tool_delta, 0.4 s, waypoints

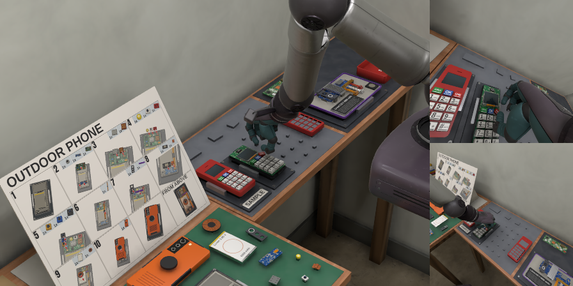R 88 1019 1403, 1 100 -1, -51 2 86, 8, tips 17 31 106, 18 63 108, 7 44 74, -10 40 66, -21 39 60. Base. Camera 1071, -1 58 81, 100 2 0

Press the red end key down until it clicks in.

R499500495504503587499t500500500i500500500m500500499r500500500l500500500 B499499500
